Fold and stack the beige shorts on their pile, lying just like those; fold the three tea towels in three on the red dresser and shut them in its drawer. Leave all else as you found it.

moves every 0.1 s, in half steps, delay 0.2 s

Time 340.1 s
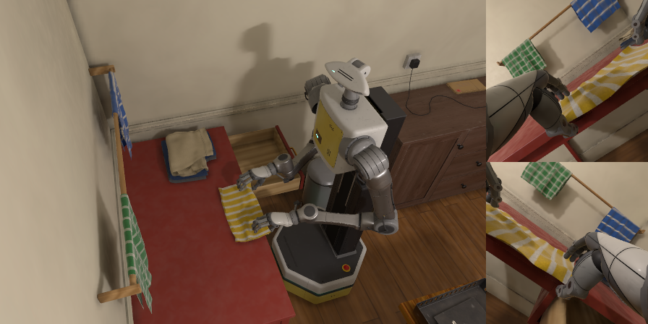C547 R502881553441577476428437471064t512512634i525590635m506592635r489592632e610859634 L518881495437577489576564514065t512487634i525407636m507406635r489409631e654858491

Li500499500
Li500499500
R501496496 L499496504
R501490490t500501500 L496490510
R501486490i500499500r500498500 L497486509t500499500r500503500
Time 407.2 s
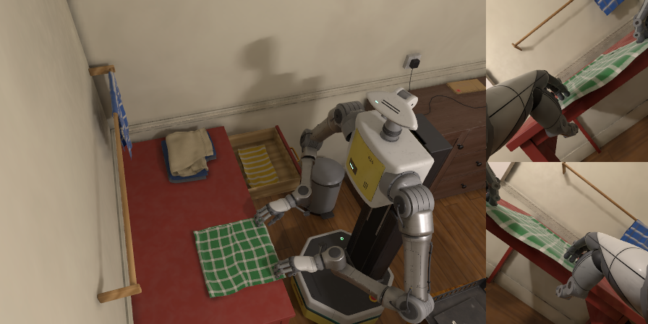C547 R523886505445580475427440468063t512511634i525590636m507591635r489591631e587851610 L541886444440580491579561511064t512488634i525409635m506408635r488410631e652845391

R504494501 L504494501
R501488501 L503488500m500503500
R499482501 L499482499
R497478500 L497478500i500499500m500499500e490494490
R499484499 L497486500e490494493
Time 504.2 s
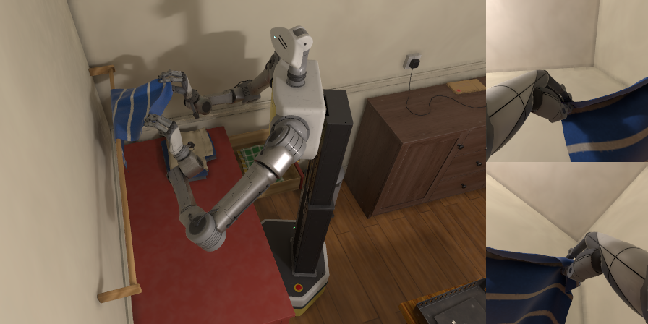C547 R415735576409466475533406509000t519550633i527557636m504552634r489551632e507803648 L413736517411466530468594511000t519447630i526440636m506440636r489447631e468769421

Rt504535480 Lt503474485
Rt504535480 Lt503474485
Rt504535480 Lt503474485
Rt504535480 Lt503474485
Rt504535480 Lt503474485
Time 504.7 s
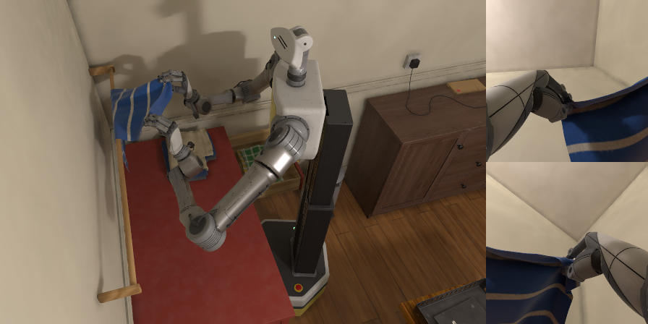C547 R415735576409466475533406509000t519550633i527557636m504552634r489551632e507803648 L413736517411466530468594511000t519447630i526440636m506440636r489447631e468769421

Rt504535480 Lt503474485
Rt504535480 Lt503474485
Rt504535480 Lt503474485
Rt504535480 Lt503474485
Rt504535480 Lt503474485
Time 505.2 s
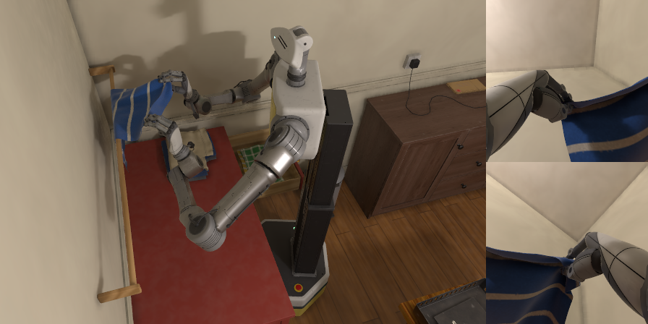C547 R415735576409466475533406509000t519550633i527557636m504552634r489551632e507803648 L413736517411466530468594511000t519447630i526440636m506440636r489447631e468769421

Rt504535480 Lt503474485
Rt504535480 Lt503474485
Rt504535480 Lt503474485
Rt504535480 Lt503474485
Rt504535480 Lt503474485
Rt504535480 Lt503474485
Rt504535480 Lt503474485 B498500500
Rt504535480 Lt503474485 B491500501
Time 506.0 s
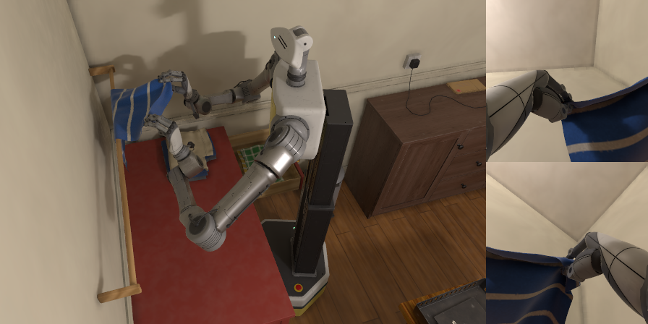C547 R415735576409466475533406509000t519550633i527557636m504552634r489551632e507803648 L413736517411466530468594511000t519447630i526440636m506440636r489447631e468769421

Rt504535480 Lt503474485 B480500501
Rt504535480 Lt503474485 B468500502
Rt504535480 Lt503474485 B458500502
Rt504535480 Lt503474485 B449499503
Rt504535480 Lt503474485 B442499503
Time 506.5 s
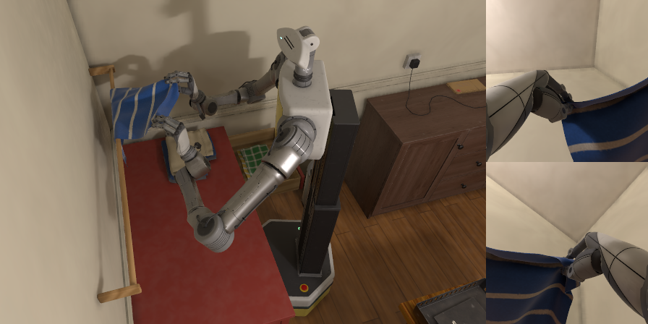C547 R424736575409466475533406509000t519550633i527557636m504552634r489551632e515803647 L422736516411466530468594511000t519447630i526440636m506440636r489447631e477769420

Rt504535480 Lt503474485 B437499503
Rt504535480 Lt503474485 B435500503
Rt504535480 Lt503474485 B435500504
Rt504535480 Lt503474485 B437499504
Rt504535480 Lt503474485 B442499503
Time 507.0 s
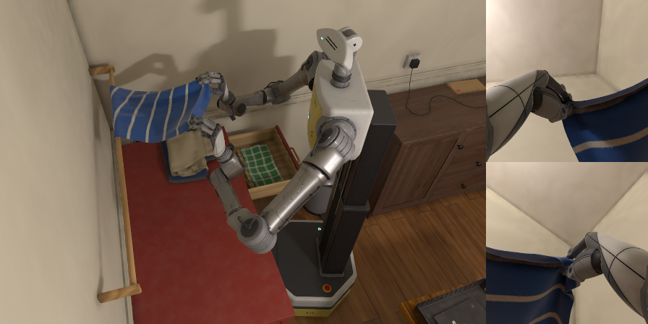C547 R457735572410466474533406510000t519550633i527557636m504552634r489551632e544803646 L456736514411466529467594510000t519447630i526440636m506440636r489447631e509769418

Rt504535480 Lt503474485 B448500503
Rt504535480 Lt503474485 B458500502
Rt504535480 Lt503474485 B468499502
Rt504535480 Lt503474485 B480500501
Rt504535480 Lt503474485 B491501502
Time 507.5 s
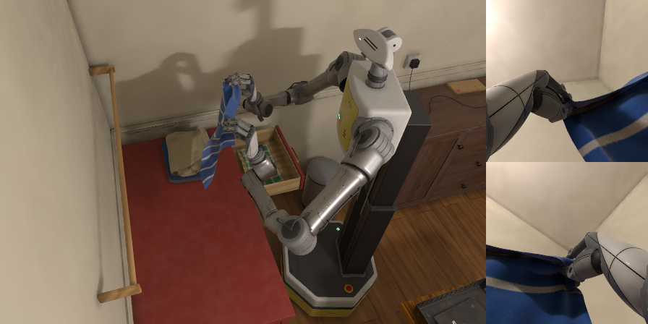C547 R485735570410466473533406510000t519550633i527557636m504552634r489551632e572803644 L485736512410466528467594510000t519447630i526440636m506440636r489447631e540769417

Rt504535480 Lt503474485 B496505510
Rt504535480 Lt503474485 B494514526
Rt504535480 Lt503474485 B489524542
Rt504535480 Lt503474485 B484530555
Rt504535480 Lt503474485 B481534562
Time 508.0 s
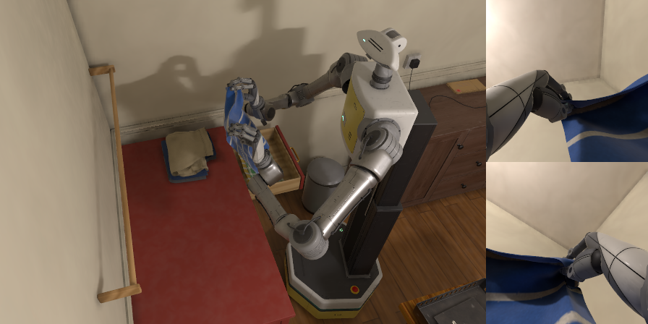C547 R486736561411466468532406512000t519550633i527557636m504552634r489551632e575803639 L489736502409466523467594508000t519447630i526440636m506440636r489447631e551769411

Rt504535480 Lt503474485 B481534563
Rt504535480 L502498507500500500500t503474485 B484531557
Rt504535480 Lt503474485 B488524545
Rt504535480 Lt503474485 B492515529
Rt504535480 Lt503474485
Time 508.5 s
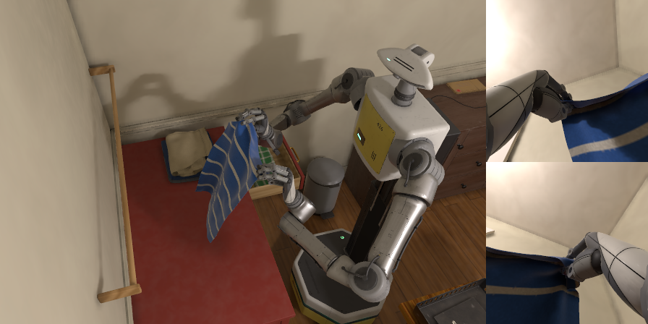C547 R497735509421466450529406518000t519550633i527557636m503552634r489551632e563803608 L512736452406465503465594501000t519447630i526440636m506440636r489447631e589769379

Rt504535480 Lt503474485
Rt504535480 Lt503475485
Rt504535480 Lt503475485
Rt504535480 Lt503475485
Rt504535480 Lt503474485
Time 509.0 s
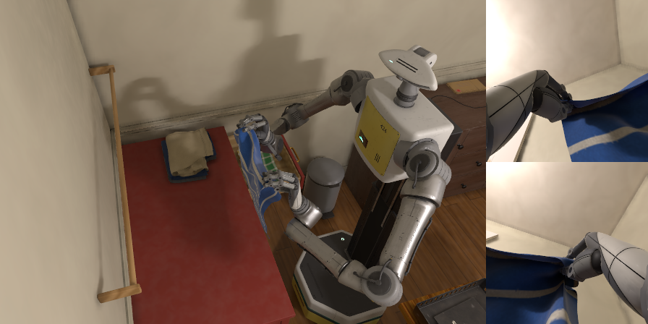C547 R497736504422466447528406519000t519550633i527557636m503552634r489551632e561803601 L515736448406466500466594500000t519447630i526440636m506440636r489447631e599769374

Rt504535480 Lt503474485
Rt504535480 Lt503475485
Rt504535480 Lt503475485
Rt504535480 Lt503475485
Rt504535480 Lt503474485
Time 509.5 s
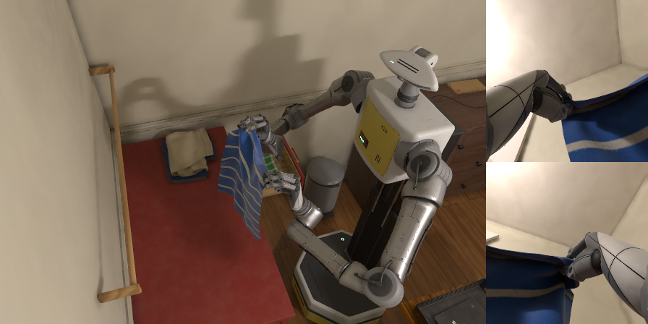C547 R498735503422466447528406519000t519550633i527557636m503552634r489551632e562803601 L515736447406466499466594500000t519447630i526440636m506440636r489447631e599769374

Rt504535480 Lt503474485
Rt504535480 Lt503475485
Rt504535480 Lt503475485
Rt504535480 Lt503475485
Rt504535480 Lt503474485
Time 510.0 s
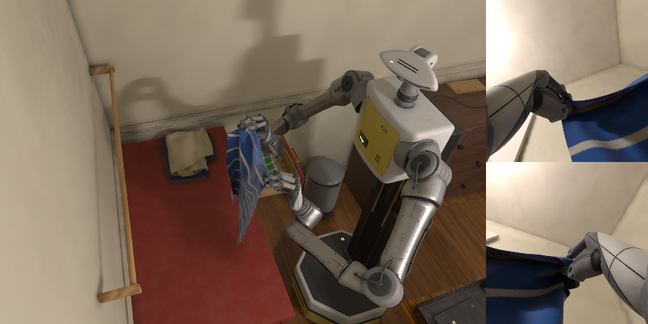C547 R498735503422466447528406519000t519551633i527557636m503552634r489551632e561803601 L515736447406466499466594500000t519447630i526440636m506440636r489447631e599769374

Rt504535480 Lt503474485
Rt504535480 Lt503475485
Rt504535480 Lt503475485
Rt504535480 Lt503475485
Rt504535480 Lt503474485
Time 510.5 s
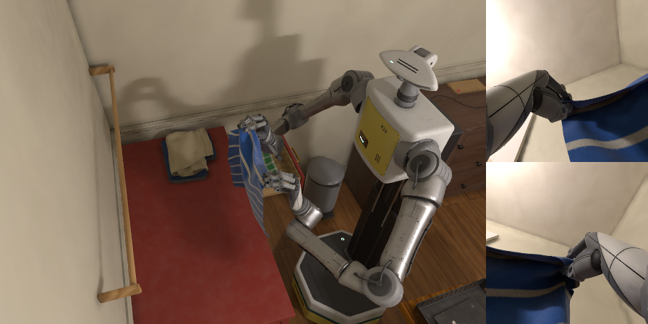C547 R498735503422466447528406519000t519551633i527557636m503552634r489551632e561803601 L515736447406466499466594500000t519447630i526440636m506440636r489447631e599769374

Rt504535480 Lt503474485
Rt504535480 Lt503475485
Rt504535480 Lt503475485
Rt504535480 Lt503475485
Rt504535480 Lt503474485
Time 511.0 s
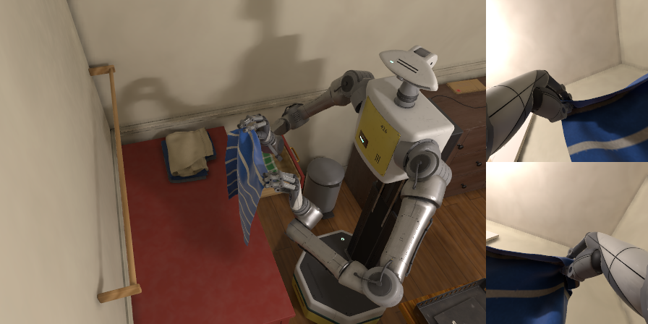C547 R498735503422466447528406519000t519551633i527557636m503552634r489551632e561803601 L515736447406466499466594500000t519447630i526440636m506440636r489447631e599769374

Rt504535480 Lt503474485
Rt504535480 Lt503475485
Rt504535480 Lt503475485
Rt504535480 Lt503475485
Rt504535480 Lt503474485
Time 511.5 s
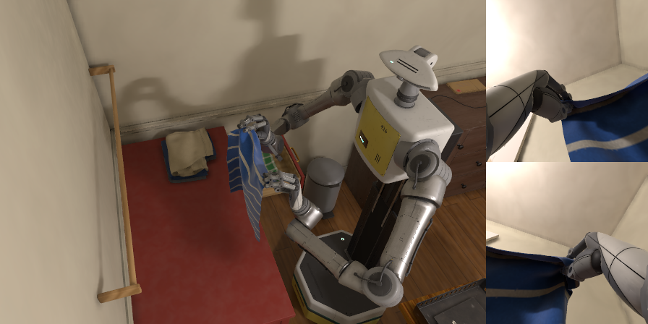C547 R498735503422466447528406519000t519551633i527557636m503552634r489551632e561803601 L515736447406466499466594500000t519447630i526440636m506440636r489447631e599769374

Rt504535480 Lt503474485
Rt504535480 Lt503475485
Rt504535480 Lt503475485
Rt504535480 Lt503475485
Rt504535480 Lt503474485
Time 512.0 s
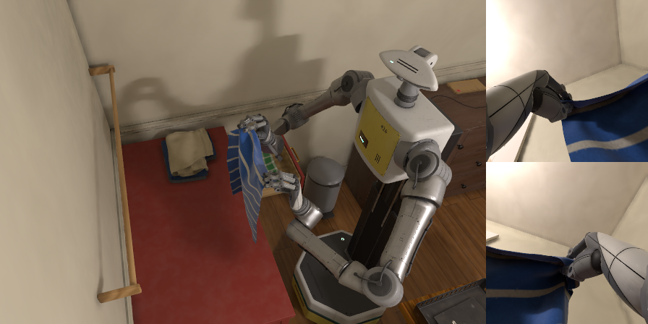C547 R498735503422466447528406519000t519551633i527557636m503552634r489551632e561803601 L515736447406466499466594500000t519447630i526440636m506440636r489447631e599769374

Rt504535480 Lt503474485
Rt504535480 Lt503475485
Rt504535480 Lt503475485
Rt504535480 Lt503475485
Rt504535480 Lt503474485
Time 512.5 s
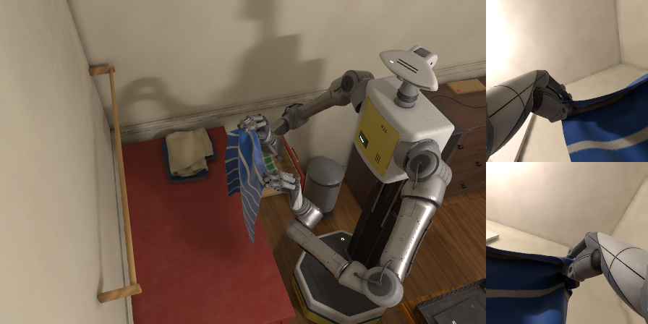C547 R498735503422466447528406519000t519551633i527557636m503552634r489551632e561803601 L515736447406466499466594500000t519447630i526440636m506440636r489447631e599769374

Rt504535480 Lt503474485
Rt504535480 Lt503475485
Rt504535480 Lt503475485
Rt504535480 Lt503475485
Rt504535480 Lt503474485
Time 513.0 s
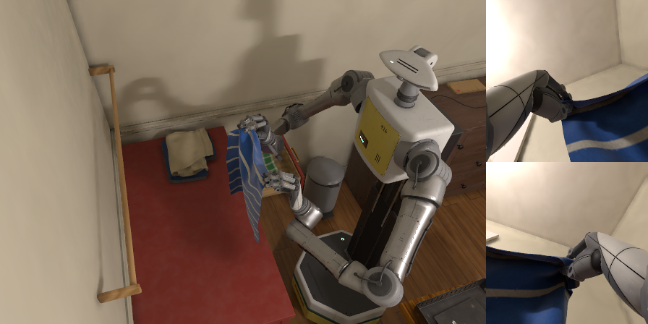C547 R498735503422466447528406519000t519551633i527557636m503552634r489551632e561803601 L515736447406466499466594500000t519447630i526440636m506440636r489447631e599769374

Rt504535480 Lt503474485
Rt504535480 Lt503475485
Rt504535480 Lt503475485
Rt504535480 Lt503475485
Rt504535480 Lt503474485
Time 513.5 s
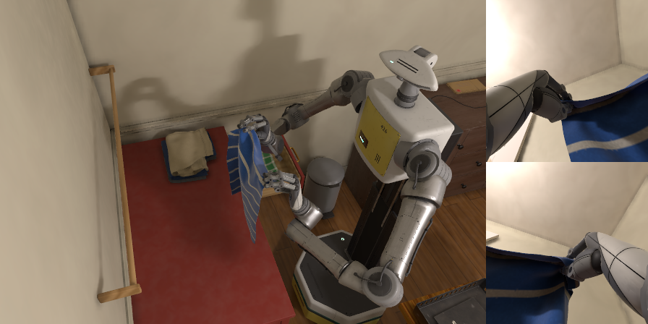C547 R498735503422466447528406519000t519551633i527557636m503552634r489551632e561803601 L515736447406466499466594500000t519447630i526440636m506440636r489447631e599769374

Rt504535480 Lt503474485
Rt504535480 Lt503475485
Rt504535480 Lt503475485
Rt504535480 Lt503475485
Rt504535480 Lt503474485
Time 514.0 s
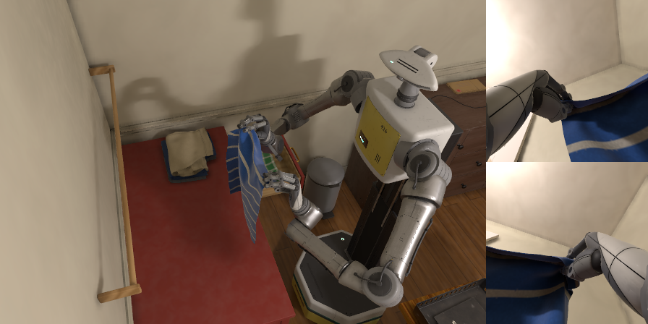C547 R498735503422466447528406519000t519551633i527557636m503552634r489551632e561803601 L515736447406466499466594500000t519447630i526440636m506440636r489447631e599769374

Rt504535480 Lt503474485
Rt504535480 Lt503475485
Rt504535480 Lt503475485
Rt504535480 Lt503475485
Rt504535480 Lt503474485
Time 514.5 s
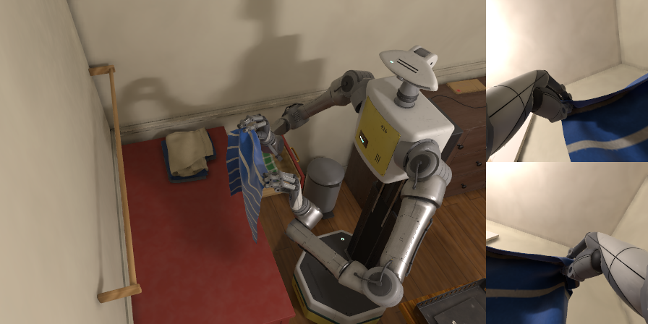C547 R498735503422466447528406519000t519551633i527557636m503552634r489551632e561803601 L515736447406466499466594500000t519447630i526440636m506440636r489447631e599769374

Rt504535480 Lt503474485
Rt504535480 Lt503475485
Rt504535480 Lt503475485
Rt504535480 Lt503475485
Rt504535480 Lt503474485
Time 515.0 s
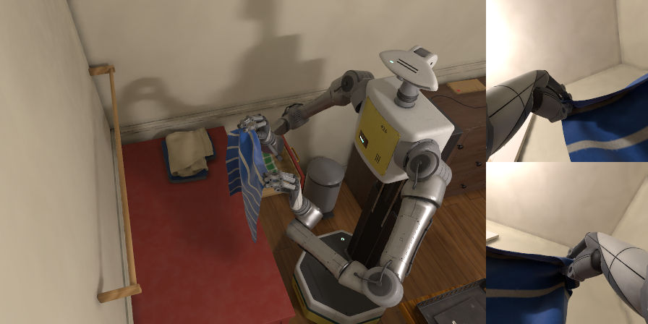C547 R498735503422466447528406519000t519551633i527557636m503552634r489551632e561803601 L515736447406466499466594500000t519447630i526440636m506440636r489447631e599769374

Rt504535480 Lt503474485
Rt504535480 Lt503475485
R507498501t504535480 L507498501t503475485
R511500503t504535480 L510498501t503475485
R516500504t504535480 L516496501t503474485
R521502504499498501500t504535480 L523494502500502503500t503474485
R528504505497498503500t504535480 L528494502t503475485
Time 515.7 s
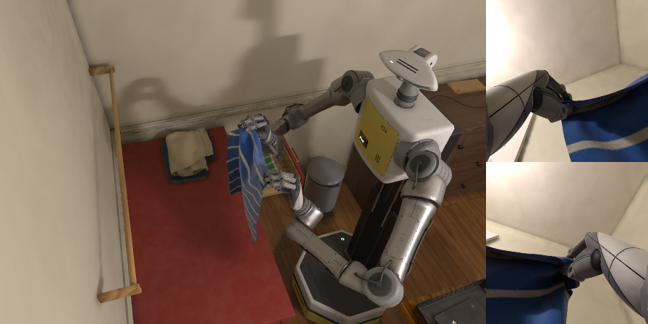C547 R499735503422466447528406519000t519551633i527557636m503552634r489551632e562803601 L516736447406466500466594500000t519447630i526440636m506440636r489447631e599769374

R534504508t504535480 L534494502500504503500t503475485
R538502509499498504500t504535480 L538494503500504503500t503474485
R540502508t504535480 L541492503500502503500t503474485
R541502509497498503500t504535480 L540492505499502504500t503474485
R540502510497498503500t504535480 L540492505500504506500t503474485e511494491
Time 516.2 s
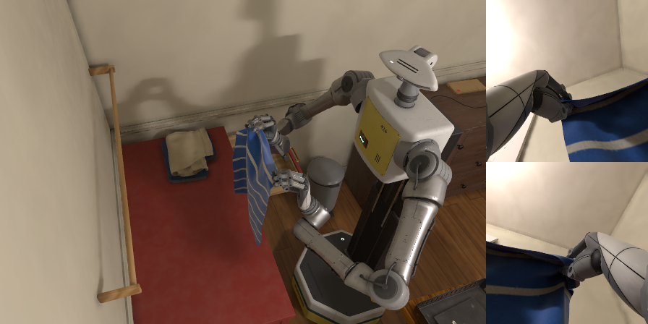C547 R506737505424464447530407521000t519551633i527557636m503552634r489551632e566804604 L523735448407464502464593501000t519447630i526440636m506440636r489447631e603769371

R540504510497496503500t504535480 L540492505t503474485e511494491
R541502509499496504500t504535480 L540492505500502503500t503474485e513496493
R541502509499498504500t504535480 L541494506499502504500t503474485
R540500510497498503500t504534480e521508507 L543492508500502506500t503474485
R538500509497498503500t504534480 L540492508500502506500t503474485
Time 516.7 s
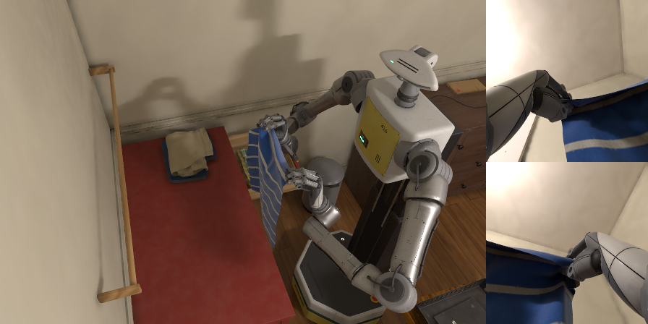C547 R517738507426461446531408523000t519551633i527557636m503552634r489551632e572805608 L534733449408462504462592502000t519447630i526440636m506440636r489447631e607768369

R538500509497498506500t504534480 L540492508500502506500t503474485
R537500511t504535480 L537494508t503474485
R534500511497498503500t504535480 L533494506502500504500t503474485
R528500508t504535480 L528494505t503474485
R521500507t504534480 L521496504500502503500t503474485
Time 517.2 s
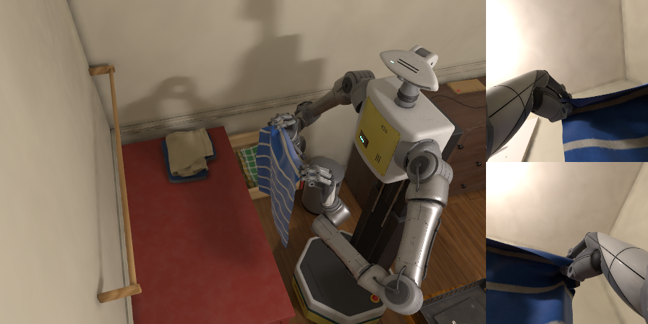C547 R527738510427458446534409525000t519551633i527557636m503552634r489551632e577806611 L544731451409458506458591502000t519447630i526440636m506440636r489447631e611770368

R514498505499500501500t504534480 L517496502t503474485
R510498504t504534480 L511496503t503474485
Rt504535480 Lt503474485
R504500501500498503500t504535480 Lt503474485
Rt504535480 Lt503474485
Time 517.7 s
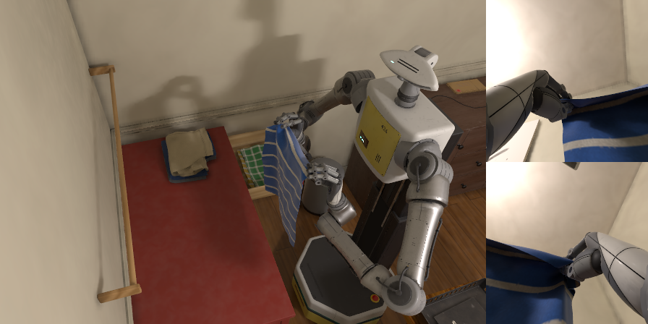C547 R532738511428457446534410527000t519551633i527557636m503552634r489551632e580807612 L549730452410457506457590503000t519447630i526440636m506440636r489447631e612770368

R501498501t504534480 Lt503474485
R501498501500500500500t504534480 Lt503474485
Rt504535480 Lt503474485
Rt504535480 Lt503474485
Rt504535480 Lt503474485
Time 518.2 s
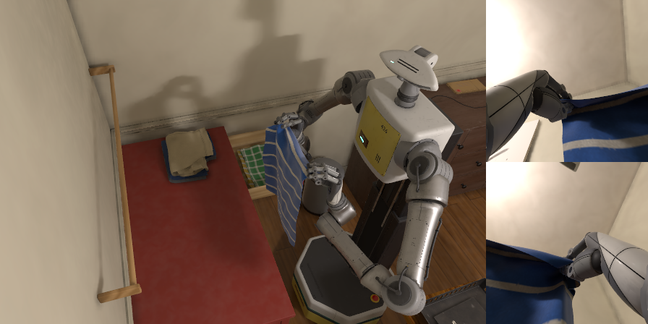C547 R532738511429456446535410527000t519551633i527557636m503552634r489551632e579806612 L549730452410457506457590503000t519447630i526440636m506440636r489447631e612770368

Rt504534480 Lt503474485
Rt504534480 Lt503474485
Rt504535480 Lt503474485
Rt504535480 Lt503474485
Rt504535480 Lt503474485
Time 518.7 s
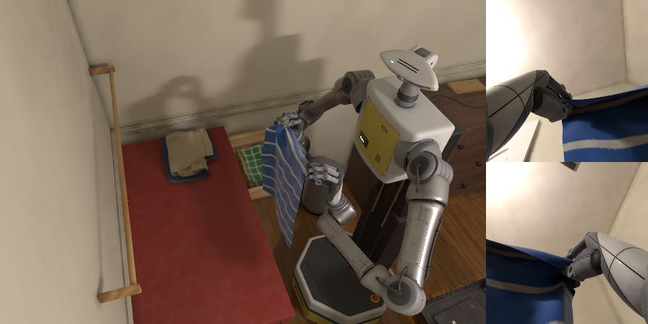C547 R532738511428456446535410527000t519551633i527557636m503552634r489551632e579806612 L549730452410457506457590503000t519447630i526440636m506440636r489447631e612770368

Rt504534480 Lt503474485
Rt504534480 Lt503474485
Rt504535480 Lt503474485
Rt504535480 Lt503474485
Rt504535480 Lt503474485
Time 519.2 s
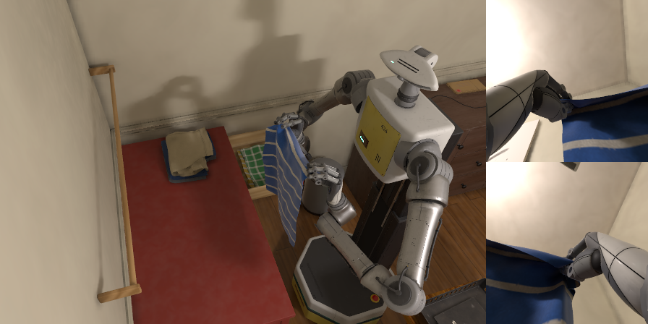C547 R532738511428456446535410527000t519551633i527557636m503552634r489551632e579806612 L549730452410457506457590503000t519447630i526440636m506440636r489447631e612770368

Rt504534480 Lt503474485
Rt504534480 Lt503474485
Rt504535480 Lt503474485
Rt504535480 Lt503474485
Rt504535480 Lt503474485
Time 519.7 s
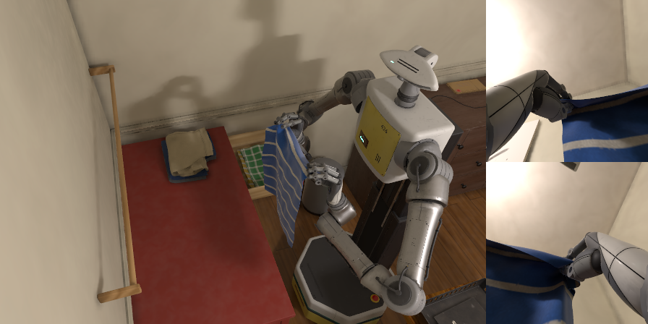C547 R532738511428456446535410527000t519551633i527557636m503552634r489551632e579806612 L549730452410457506457590503000t519447630i526440636m506440636r489447631e612770368

Rt504534480 Lt503474485
Rt504534480 Lt503474485
Rt503528485i494480491m502493496 Lt503474485
Rt502521490i495484493m502496497 Lt503474485
Rt501517493i496486494m502497498 Lt503474485
R503498503t501513494i497487495m501497498 Lt503474485
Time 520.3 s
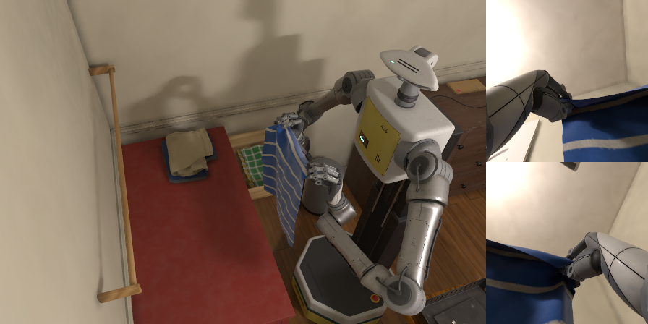C547 R532738511428456446535410527000t519550633i526558636m504552634r489551632e579806612 L549730452410457506457590503000t519447630i526440636m506440636r489447631e612770368

R502498504t501510496i496488496m501497499 Lt503474485
R503500506t500509497i497489496 Lt503474485
R502500507t500508497m501498499 Lt503474485
R502500507t500507497i497490496 Lt503474485
R502498507t500506498 Lt503474485
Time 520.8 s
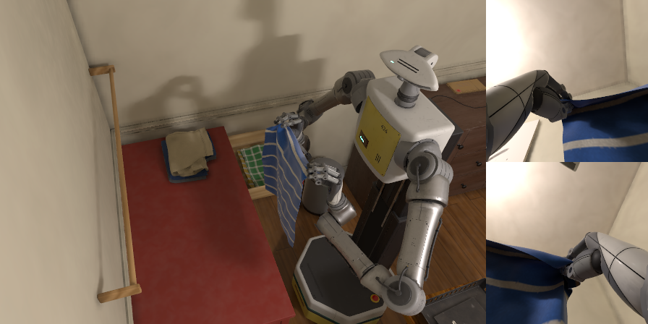C547 R532738511429456446535410527000t519550634i527559637m506553635r489551632e580806613 L549730452410457506457590503000t519447630i526440636m506440636r489447631e612770368

R500498508t500506498i496490497 Lt503474485
R500500508t500505498 Lt503474485
R502500507t500505498m500498499 Lt503474485
Rt500505498 Lt503474485
R502498504t500505498 Lt503474485
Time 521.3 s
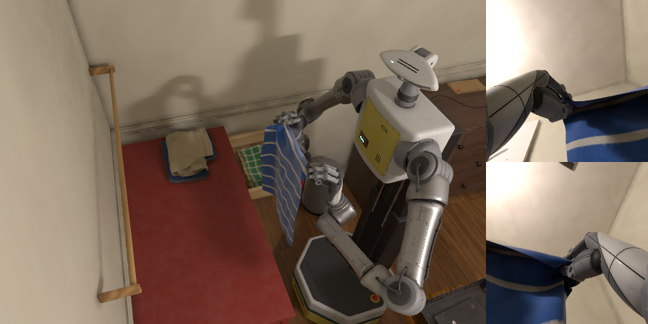C547 R531738513429456446535410527000t519551634i527561637m506554635r489551632e580805614 L549730452410457506457590503000t519447630i526440636m506440636r489447631e612770368

R500498506t500505498 Lt503474485
Rt500505498 Lt503474485
Rt500505499 Lt503474485i494523489
R503500503t500505499 Lt503474485
Rt500505499 L504498498t503474485
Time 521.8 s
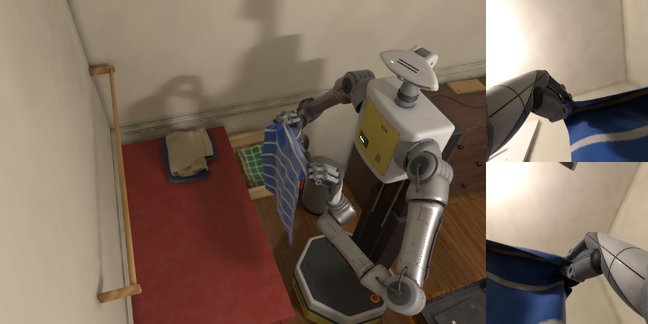C547 R531738514429456446535410527000t519550633i527561637m506553635r489551632e580805615 L549731452410457506457590503000t519447630i526440636m506440636r489447631e612770368

Rt500504498i497489496 Lt503474485m500512493
Rt500504498 Lt503474485
Rt500504498 Lt503474485
Rt500504499 Lt503474485
Lt503474485
Lt503474485
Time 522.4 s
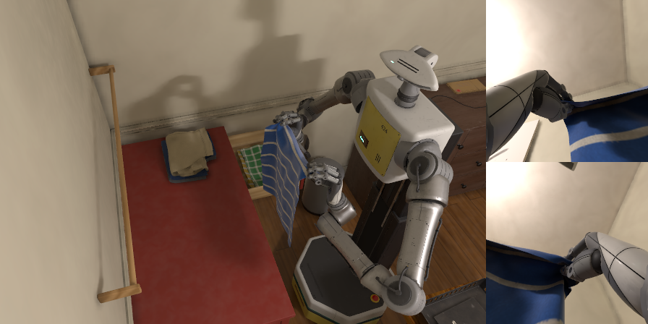C547 R531738513429456446535410527000t519550633i527561637m506554635r489551632e580805615 L549731452410457506457590503000t519447630i527440636m506440636r489447631e612770368

Lt503474485
Rt500504498 Lt503474485
Rt500504498 Lt503474485
Rt500504498 Lt503474485
Rt500504499 Lt503474485
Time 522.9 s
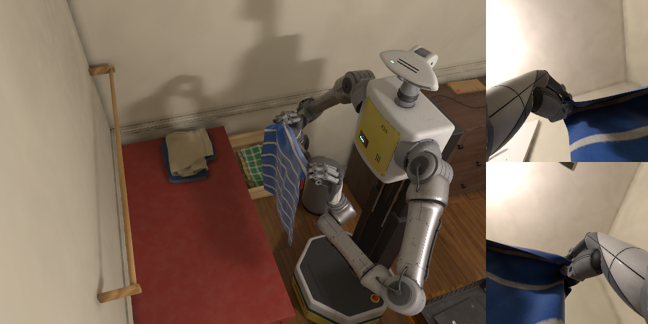C547 R531738513429456446535410527000t519551633i527561637m506554635r489551632e580805615 L549731452410457506457590503000t519447630i527440636m506440636r489447631e612770368

Lt503474485
Rt500505499 Lt503474485
Rt500504499 Lt503474485
Lt503474485
Rt500504498 Lt503474485
Rt500504498 Lt503474485
Rt500504498 Lt503474485
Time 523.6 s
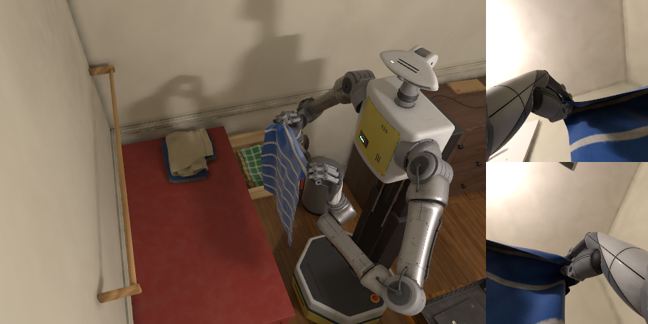C547 R531738513429456446535410527000t519551634i527562637m506554635r489551632e580805615 L549731452410457506457590503000t519447630i527440636m506440636r489447631e612770368

Rt500504499 Lt503474485
Rt500504499 Lt503474485
Lt503474485
Lt503474485
Lt503474485
Lt503474485
Rt500503499m501498500 Lt503474485
Rt500502499i498490497m501499500 Lt503474485
Lt503474485
R503498506t500501500 Lt503474485
Ri497491497 Lt503474485
R503500506 Lt503474485
R502500507 Lt503474485
Lt503474485
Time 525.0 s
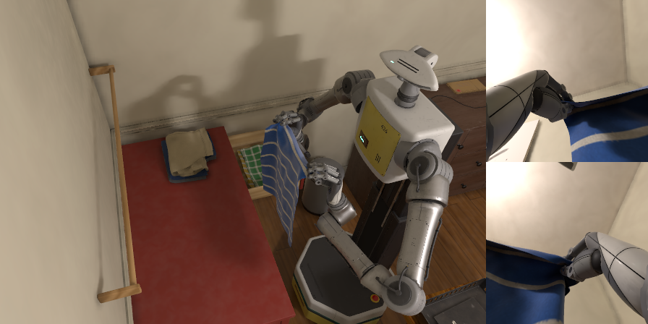C547 R531738514429456446535410527000t519550634i527561637m506554635r489551632e580805615 L549731452410457506457590503000t519447630i527440636m506440636r489447631e612770368

R502500507 Lt503474485
R502500507 Lt503474485
R502500507 Lt503474485
R502500507t499500500 Lt503474485
R502500507 Lt503474485
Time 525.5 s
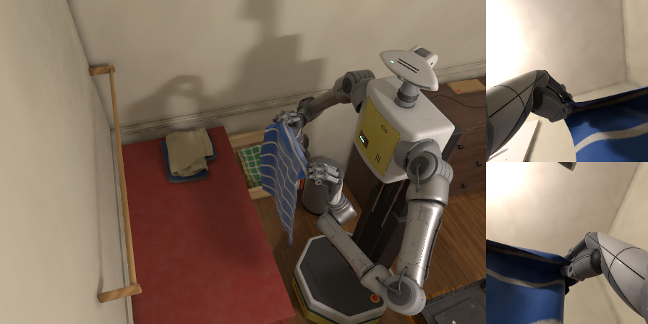C547 R531738515429456446535410527000t519551634i527562637m506554635r489551632e580804616 L549731452410457507457590503000t519447630i527440636m506440636r489447631e612770368

R502500507 Lt503474485
Lt503474485
Lt503474485
Lt503474485
Lt503474485
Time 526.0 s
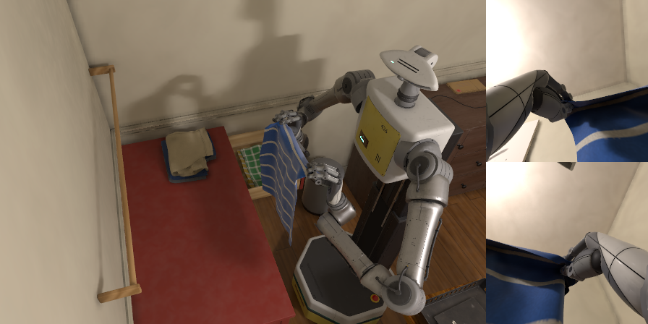C547 R531738515428456446535410527000t519550634i527562638m506554635r489551632e580804616 L549731452410457507457590503000t519447630i527440636m506440636r489447631e612770368

Lt503474485
Lt503474485
Lt503474485
Lt503474485
Lt503474485
Lt503474485
Lt503474485
Lt503474485
Lt503474485
Rt500502499 Lt503474485
Rt501512495i496484495m500496498 Lt503474485
R504498501500500500500t503525488i494477491m500492496 L504498496t503474485
R506498497500502500500t504535480i492471487m500489494 L506498494t503474485
R506500494t504535480 L505498491t503474485
R507500490501504499500t504534480 L507498490t503474485
R510498487501506499500t504533480e512520476 L507498490t503474485
R510498484501506499500t504533480 L507498490501498499500t503474485
R510498484501504499500t504532481 L507498490t503474485e504486490
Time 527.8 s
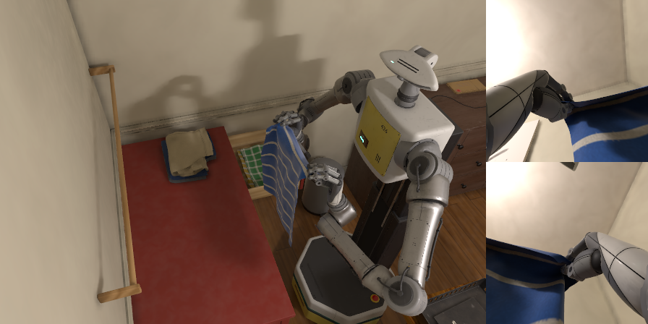C547 R531738513427457447535410525000t519552633i528560637m508554635r489551632e581806614 L549731451410457507457590503000t519447630i527440636m506440636r489447631e613770367

R510498484500504500500t504532481 L507498490500500497500t503474485e505484491
R510498484500506500500t504532481 L507496493t503474485
R508498483501506499500t504531481 L506498494t503474485
R510498484500506497500t504531481 L504498493t503474485
R510498487t504531481 L504498493501500499500t503474485
